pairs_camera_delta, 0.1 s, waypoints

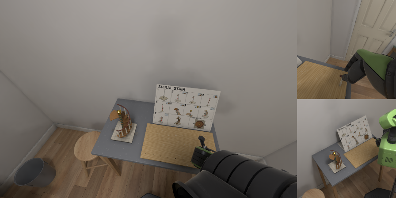R 347 321 632, 16 42 89, 95 16 -25, 5, tips 15 33 125, 15 61 126, 6 43 74, -10 40 66. Base. Head -29 46. Camera 788, 0 -70 -72

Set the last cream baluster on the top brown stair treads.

position x=-1 y=+19 z=+20 rotation rx=-0.5 ry=-0.2 rz=-0.5 grip=+1 thumb thumb_x=+0 thumb_y=+0 thumb_z=+0 index index_x=+0 index_y=+0 index_z=+0 middle middle_x=+0 middle_y=+0 middle_z=+0 ring ring_x=+0 ring_y=+0 ring_z=+0 | base forward=+0 left=+0 turn_left=+0.0 | head pan=+0.5 tilt=+0.1
